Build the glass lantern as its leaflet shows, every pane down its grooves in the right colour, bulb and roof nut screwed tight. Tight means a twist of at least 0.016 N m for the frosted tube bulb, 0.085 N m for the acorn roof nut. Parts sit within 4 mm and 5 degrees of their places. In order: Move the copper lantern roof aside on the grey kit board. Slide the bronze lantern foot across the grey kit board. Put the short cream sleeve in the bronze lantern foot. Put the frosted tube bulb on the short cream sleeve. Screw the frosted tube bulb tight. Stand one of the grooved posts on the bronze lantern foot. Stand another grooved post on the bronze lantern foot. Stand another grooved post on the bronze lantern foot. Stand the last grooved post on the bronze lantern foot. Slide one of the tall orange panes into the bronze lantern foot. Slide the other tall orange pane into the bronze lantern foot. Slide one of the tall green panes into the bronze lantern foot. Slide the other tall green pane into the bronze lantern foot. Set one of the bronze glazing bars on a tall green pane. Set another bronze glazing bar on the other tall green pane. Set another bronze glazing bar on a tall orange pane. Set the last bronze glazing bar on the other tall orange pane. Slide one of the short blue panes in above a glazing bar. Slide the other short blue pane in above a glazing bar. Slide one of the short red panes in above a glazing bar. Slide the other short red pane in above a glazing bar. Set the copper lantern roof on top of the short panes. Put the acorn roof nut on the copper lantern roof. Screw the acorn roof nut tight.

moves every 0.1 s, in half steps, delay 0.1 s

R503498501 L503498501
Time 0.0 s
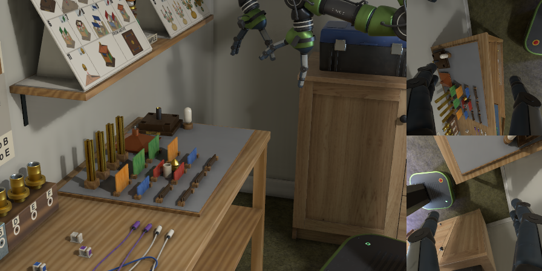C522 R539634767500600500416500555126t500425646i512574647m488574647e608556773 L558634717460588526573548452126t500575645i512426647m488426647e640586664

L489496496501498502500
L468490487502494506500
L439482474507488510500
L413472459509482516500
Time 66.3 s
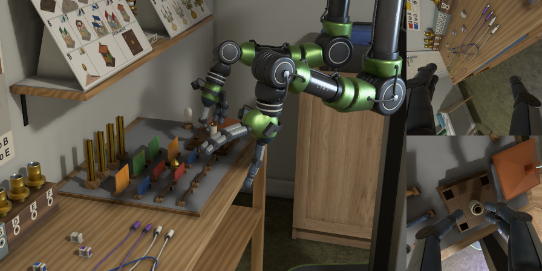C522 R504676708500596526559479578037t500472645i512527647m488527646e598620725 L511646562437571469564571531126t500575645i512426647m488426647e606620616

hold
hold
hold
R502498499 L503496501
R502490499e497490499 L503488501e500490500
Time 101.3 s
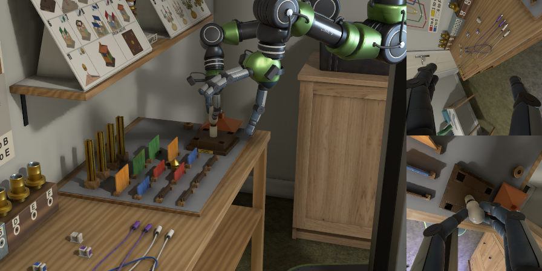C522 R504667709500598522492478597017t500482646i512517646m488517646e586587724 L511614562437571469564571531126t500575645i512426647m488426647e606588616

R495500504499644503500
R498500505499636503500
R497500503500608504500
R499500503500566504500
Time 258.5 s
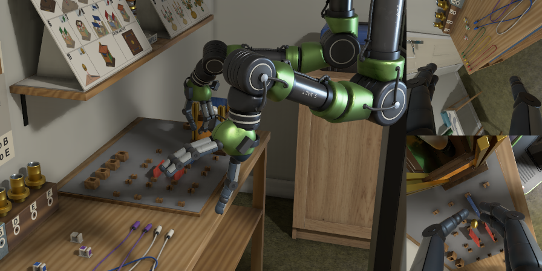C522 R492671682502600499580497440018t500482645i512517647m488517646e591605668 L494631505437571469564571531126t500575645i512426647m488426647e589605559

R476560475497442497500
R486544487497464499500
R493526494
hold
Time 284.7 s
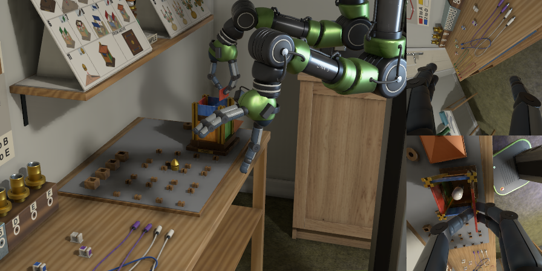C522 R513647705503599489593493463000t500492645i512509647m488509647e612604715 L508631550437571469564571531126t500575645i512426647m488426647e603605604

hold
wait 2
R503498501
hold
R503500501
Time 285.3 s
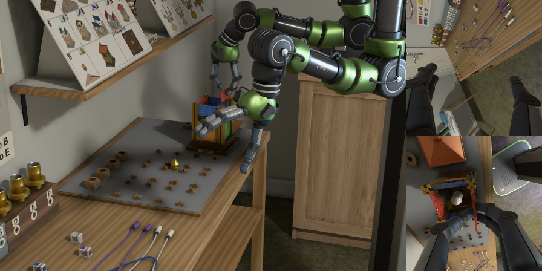C522 R514648707504599489592493462000t500492645i512509647m488509647e613604715 L508631550437571469564571531126t500575645i512426647m488426647e603605604

R501506502501498502500
R500510500
R503512501501498502500
R503510501
R504508505
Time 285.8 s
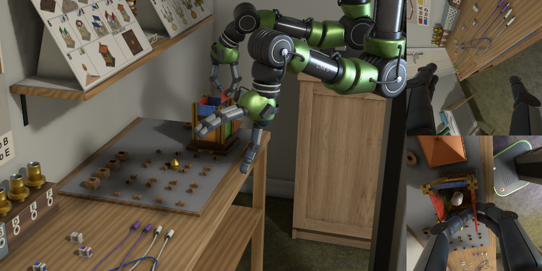C522 R513649707503599490593493463000t500492645i512509647m488509647e613604715 L508631550437571469564571531126t500575645i512426647m488426647e603605604

R504508505
R503510503
R502510499506500498500
R500510496514500496500
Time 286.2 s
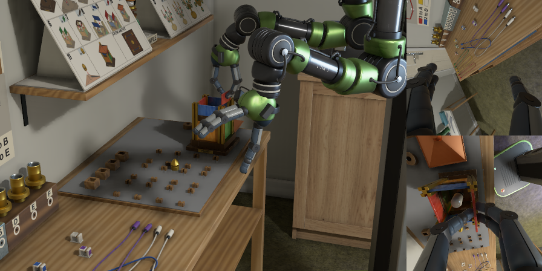C522 R514651707503599490593494463000t500492645i512509647m488509647e614604715 L508631550437571469564571531126t500575645i512426647m488426647e603605604

R499508494515500495500
R499506494
R499502498506500498500
hold
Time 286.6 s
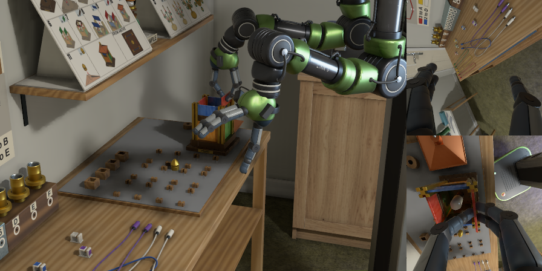C522 R513653706505600497593494463000t500492645i512509647m488509647e612604716 L508631550437571469564571531126t500575645i512426647m488426647e603605604

R503498501
hold
R503502501
R503514501
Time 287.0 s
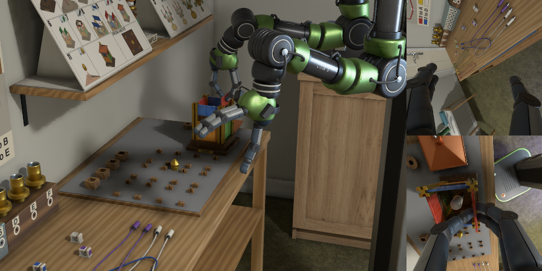C522 R513653706506600498593494463000t500492645i512509647m488509647e611604716 L508631550437571469564571531126t500575645i512426647m488426647e603605604

R503528501
R503538501
R502538499t500506498i500494498m500494498
R502530499t500502499i500498499m500498499
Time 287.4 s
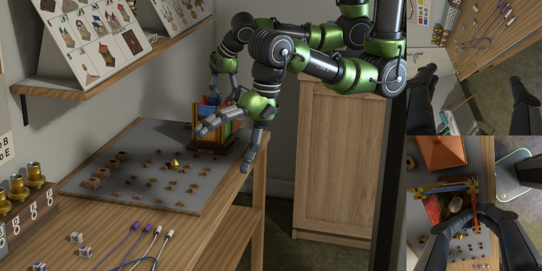C522 R513656706506600498593494463000t500492645i512509647m488509647e612604716 L508631550437571469564571531126t500575645i512426647m488426647e603605604

Rt500499500i500501500m500501500
Rt500498500i500502500m500502500
Rt500497500i500504500m500504500
Rt500496500i500504500m500504500
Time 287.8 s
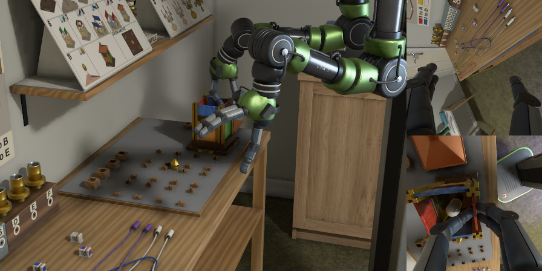C522 R513660706506600498593494463002t500491646i512510647m488510647e612604716 L508631550437571469564571531126t500575645i512426647m488426647e603605604

R501500502t500493500i500505500m500505500
Rt500495500i500503500m500503500
hold
R503488501
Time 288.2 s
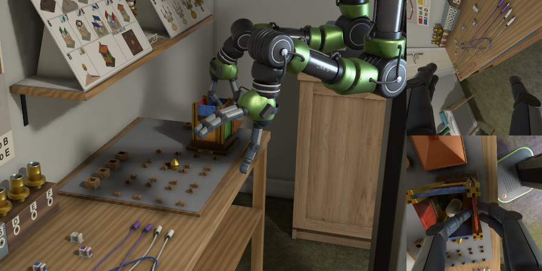C522 R513660706506600498593494463013t500485646i512515647m488515647e612604716 L508631550437571469564571531126t500575645i512426647m488426647e603605604

R503470501
R503454507t500492500i500508500m500507500
R502450521499504498500t500489500i500511500m500511500
R504456549497508499500
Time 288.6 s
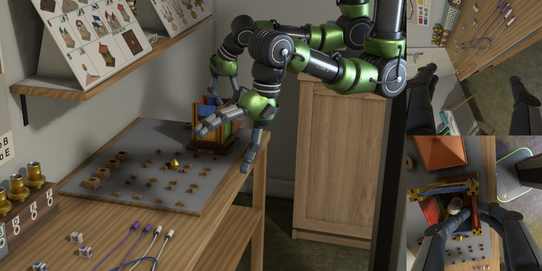C522 R513657707506600498593494463016t500483646i512516647m488516647e612604716 L508631550437571469564571531126t500575645i512426647m488426647e603605604

R503470582495514498500
R505490607495520498500
R504510616497526497500
R502536617501532502500
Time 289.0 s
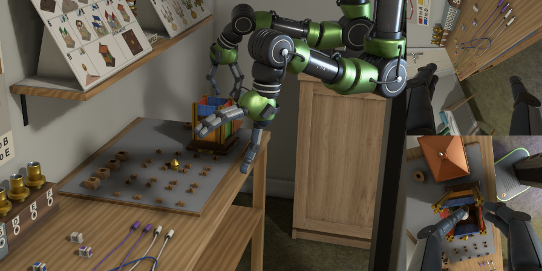C522 R514651718507600495590492457035t500473646i512526647m488526647e612604714 L508631550437571469564571531126t500575645i512426647m488426647e603605604

R498564616507538506500
R497584608510542509500
R494592598512542508500
R495586579511534506500
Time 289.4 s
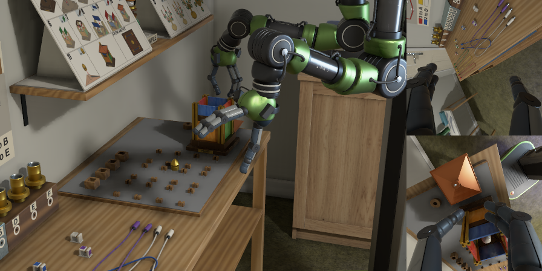C522 R513660737504600495579494439036t500473646i512526647m488526647e610605711 L508631550437571469564571531126t500575645i512426647m488426647e603605604

R493572555509524505500
R496550532506514504500
R497528514
hold
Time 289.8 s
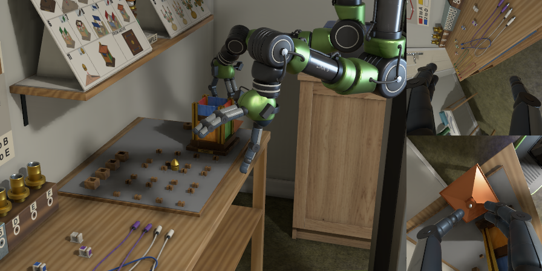C522 R512673748501600499568499427036t500473646i512526647m488526647e606605711 L508631550437571469564571531126t500575645i512426647m488426647e603605604

R501502502
hold
hold
R498516501
R496532502
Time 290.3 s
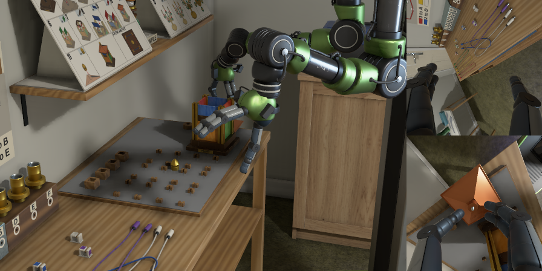C522 R512674749500600500568500426036t500473646i512526647m488526647e606605711 L508631550437571469564571531126t500575645i512426647m488426647e603605604

R496544502
R496542502
R498528501
hold
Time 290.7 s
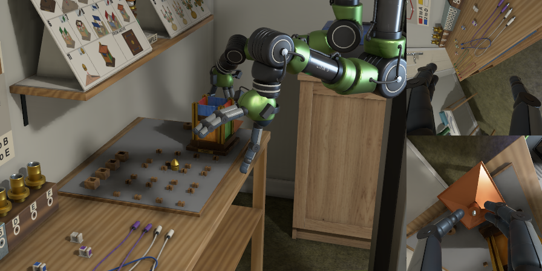C522 R511680749500600500568500426036t500473646i512526647m488526647e604605712 L508631550437571469564571531126t500575645i512426647m488426647e603605604

hold
Rt500505500i500495500m500495500
Rt500506500i500494500
Rm500494500
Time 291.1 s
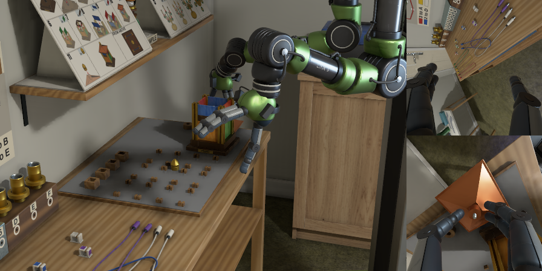C522 R511682749500600500568500426035t500474646i512525647m488526647e603605712 L508631550437571469564571531126t500575645i512426647m488426647e603605604

Rt500506500i500494500m500494500
Rt500506500i500494500m500494500
Rt500506500i500494500m500494500
Rt500503500i500494500m500494500
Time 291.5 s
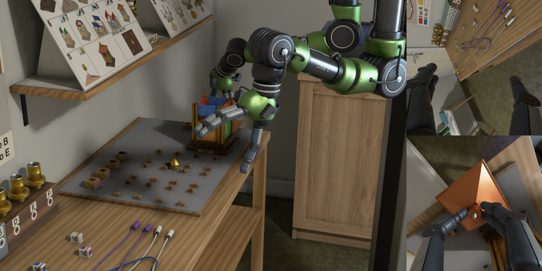C522 R511682749500600500568500426020t500481646i512518647m488518647e603605712 L508631550437571469564571531126t500575645i512426647m488426647e603605604

Rt500500499i500494500m500494500
Ri500499499m500494499
Rt500507497i500496498m500497498
R501500502t500515495i500491496m500493496
Rt500517494i500489496m500491496
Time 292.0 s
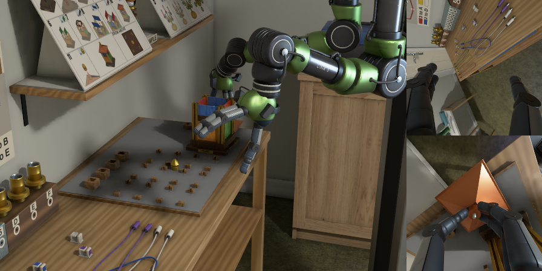C522 R511682749500600500568500426015t500482646i512514647m488513647e603605712 L508631550437571469564571531126t500575645i512426647m488426647e603605604

hold
Rm500490496
Ri500488496m500489496
Ri500488495
hold
Rt500515494
Ri500487495m500488496
Rt500516493m500488495
hold
R502498499
R504498498t500517493i500486494m500488495
Rm500487495
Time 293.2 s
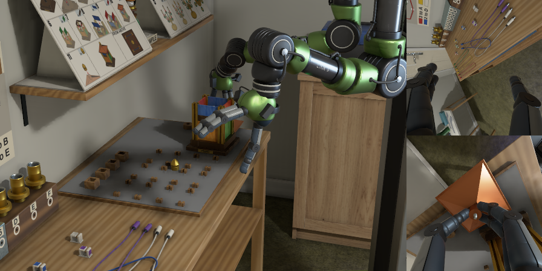C522 R511682749500600500568500426011t500485645i512514647m488513646e603605712 L508631550437571469564571531126t500575645i512426647m488426647e603605604

hold
Rt500518492i500485494
hold
Rm500486494
R500492500
R500482500
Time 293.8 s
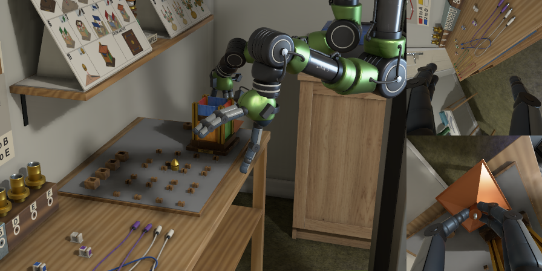C522 R511682749500600500568500426011t500485645i512514646m488513646e603605712 L508631550437571469564571531126t500575645i512426647m488426647e603605604

R502472499
R503468501
R503470501
hold
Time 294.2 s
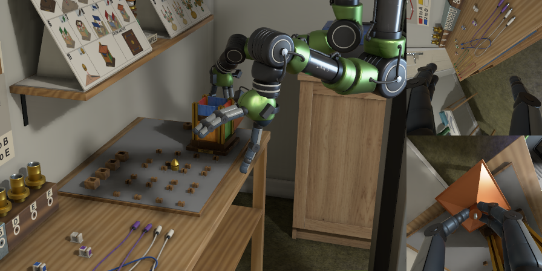C522 R511678749500600500568500426011t500485645i512514646m488513646e604605711 L508631550437571469564571531126t500575645i512426647m488426647e603605604

hold
hold
hold
R503478497500502500500
R506454493498504501500
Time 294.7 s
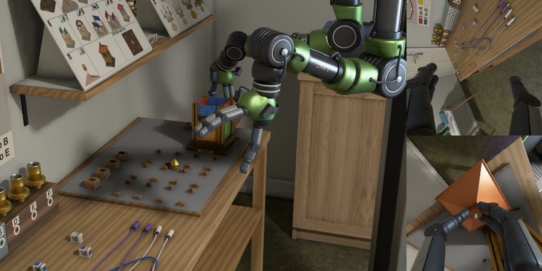C522 R511677749500600500567500426011t500485645i512514646m488513646e605605711 L508631550437571469564571531126t500575645i512426647m488426647e603605604

R508422488496506500500
R510398483494508501500
R510378478492508501500
R511370476492508501500
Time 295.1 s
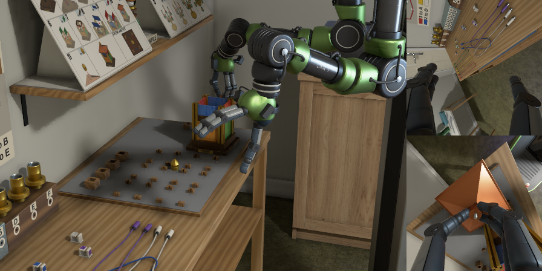C522 R512664747499600497565498424011t500485645i512514646m488513646e607605711 L508631550437571469564571531126t500575645i512426647m488426647e603605604

R507380471491506499500
R503398462493506499500
R492424447
R484446428
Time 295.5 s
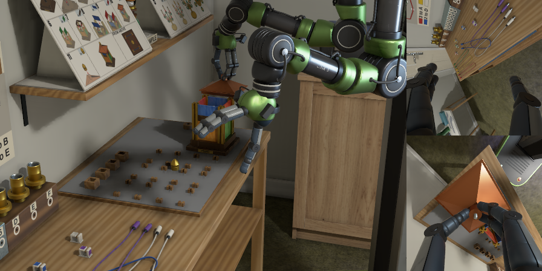C522 R513645741499600493562496421011t500485645i512514646m488513646e607605711 L508631550437571469564571531126t500575645i512426647m488426647e603605604

R474462404504500498500
R468474385506500498500
R466484382507500497500
R468494392507500497500
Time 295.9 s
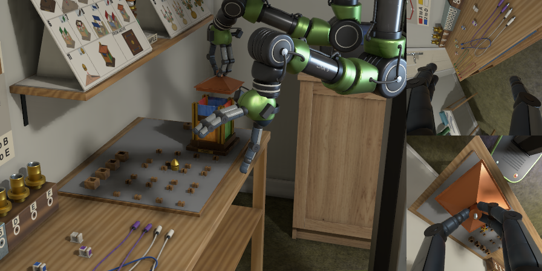C522 R508639725500600496561497421011t500485645i512514646m488513646e603605713 L508631550437571469564571531126t500575645i512426647m488426647e603605604

R477506416
R484516444
R493514468500500500500
R499506487500500500500i500484493
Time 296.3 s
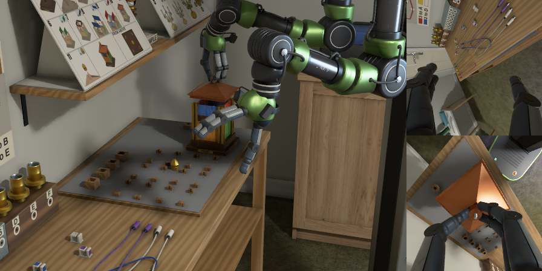C522 R504640712501600499561499421011t500485645i512514646m488513646e597605714 L508631550437571469564570531126t500575645i512426647m488426647e603605604

R501502497
hold
hold
hold
R502502499
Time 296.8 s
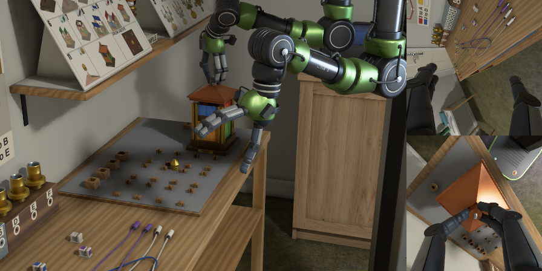C522 R504641711501600499561499421011t500485645i512514646m488513646e596605713 L508631550437571469564571531126t500575645i512426647m488426647e603605604

R502508499
R502512499
R503512501
R503512501
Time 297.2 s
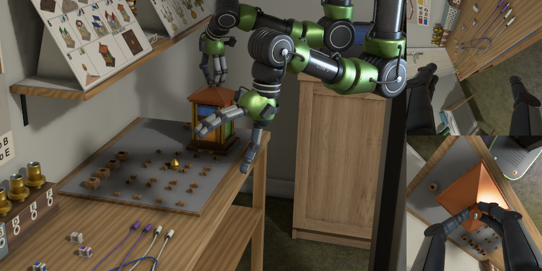C522 R503642711501600499561499421011t500485645i512514646m488513646e596605713 L508631550437571469564571531126t500575645i512426647m488426647e603605604

R503514501
R503516501
R503516501
hold
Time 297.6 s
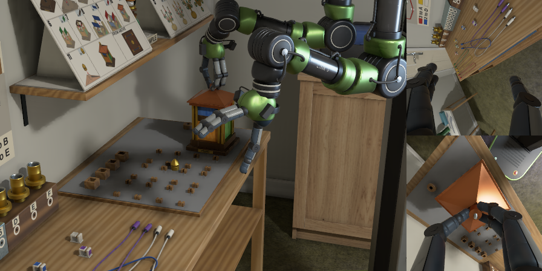C522 R504645711501600499561498421011t500485645i512514646m488513646e597605714 L508631550437571469564571531126t500575645i512426647m488426647e603605604

hold
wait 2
R500502500t500509497i500492497m500493497
Rt500501500i500499500m500499500
Rt500498500i500501500m500502500
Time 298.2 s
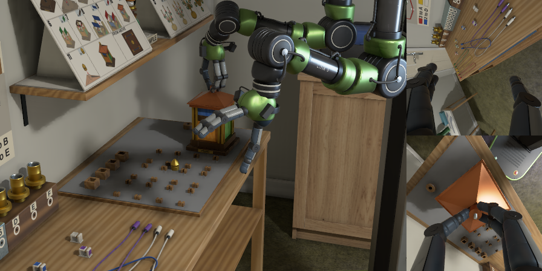C522 R504646711501600499561498421011t500485645i512514646m488513646e597605714 L508631550437571469564571531126t500575645i512426647m488426647e603605604

Rt500497500i500503500m500503500
Rt500496500i500504500m500504500
Rt500492500i500509500m500509500
R503500501t500492500i500511499m500512500
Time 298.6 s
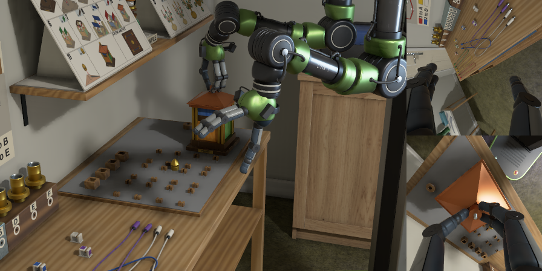C522 R503647711501600499561498421017t500482645i512517647m488516646e597605714 L508631550437571469564571531126t500575645i512426647m488426647e603605604

Ri500508500m500509500
Ri500503500m500504500
hold
R503486501
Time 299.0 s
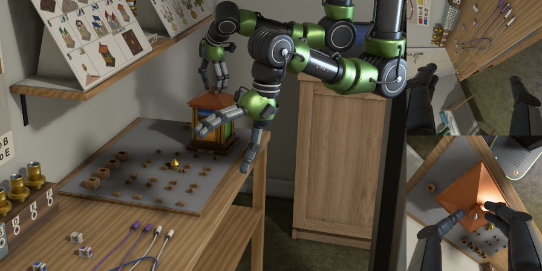C522 R503647711501600499561498421035t500474645i512526647m488526646e597605714 L508631550437571469564571531126t500575645i512426647m488426647e603605604

R503468501t500499500
R499454498498502501500
R497452493498504501500
R490470478496512502500
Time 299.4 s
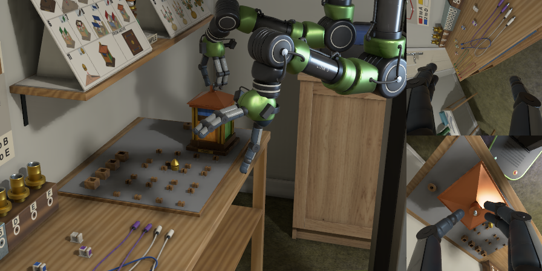C522 R503643711501600499561498421035t500473645i512525647m488526646e597605714 L508631550437571469564571531126t500575645i512426647m488426647e603605604

R483492460495520504500
R471520438492530508500
R463542420492540512500
R456560408491548515500
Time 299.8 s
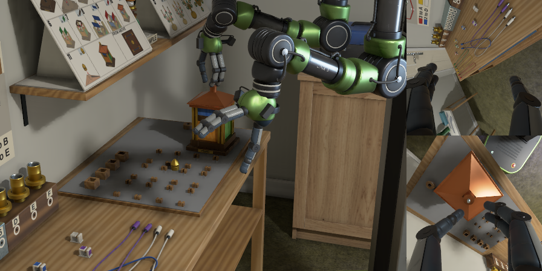C522 R501640705498600496553498415035t500473645i512525647m488526646e592605712 L508631550437571469564571531126t500575645i512426647m488426647e603605604

R455572400491552515500
R453582401489556516500
R454590404490558517500
R456596408491560519500
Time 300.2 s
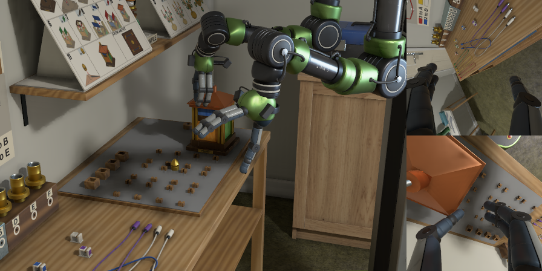C522 R492652688488599493526496404035t500473645i512525647m488526646e583604708 L508631550437571469564571531126t500575645i512426647m488426647e603605604

R457600412491562519500
R461596419493556518500
R464590431494550516500
R472574449495538513500
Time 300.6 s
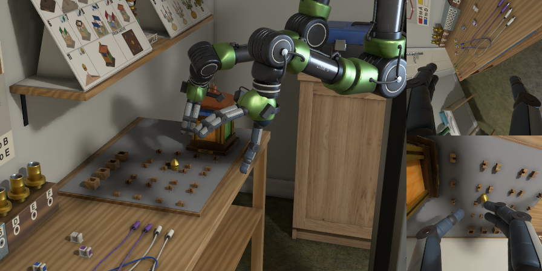C522 R484669673476597495493493401035t500473645i512525647m488526646e572601700 L508631550437571469564571531126t500575645i512426647m488426647e603605604

R479556467495526509500
R488536483
hold
hold
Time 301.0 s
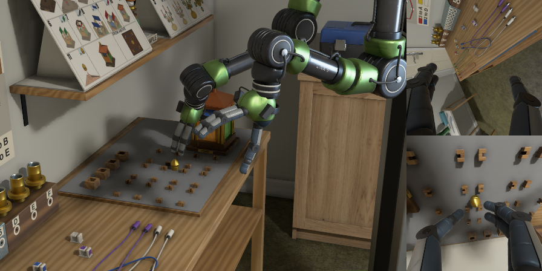C522 R480680666469595498475490404035t500473645i512525647m488526646e562596693 L508631550437571469564570531126t500575645i512426647m488426647e603605604

R503500501500500500500
hold
hold
R496512502
R492528501
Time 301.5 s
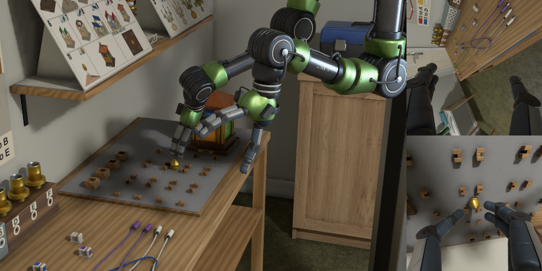C522 R479681665469595498475490404035t500473645i512525647m488526646e562596692 L508631550437571469564571531126t500575645i512426647m488426647e603605604

R487540501
R487544501
R487540501
R490536502
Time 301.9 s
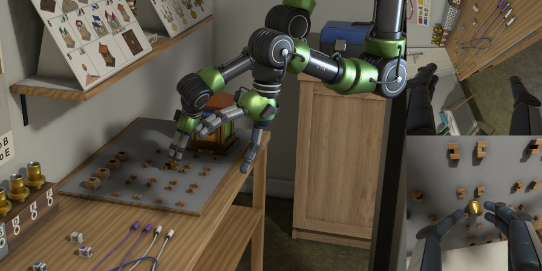C522 R477686665469595498475490404035t500473645i512525647m488526646e557593689 L508631550437571469564571531126t500575645i512426647m488426647e603605604

R494522502
hold
hold
R503500501t500504500i500496500m500496500
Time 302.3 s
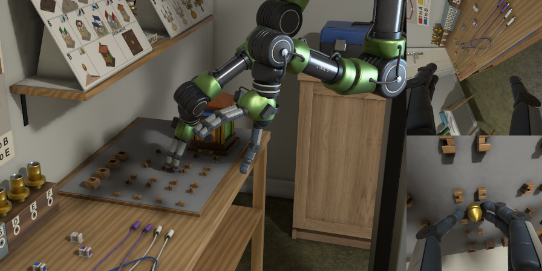C522 R476691665469595498475490404035t500473645i512525647m488526646e551589686 L508631550437571469564571531126t500575645i512426647m488426647e603605604

Ri500495500
Rt500504500i500495500m500496500
Rt500504500i500495500m500496500
Rt500504500i500495500m500496500
